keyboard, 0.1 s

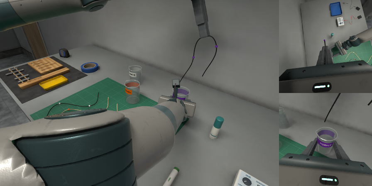R 180 434 551, 33 47 82, 93 0 -37, 68. L 215 139 533, 31 91 -29, -67 0 -74, 1. Camera 476, 0 58 81, 100 0 0

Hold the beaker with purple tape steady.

R> x5 L> x1
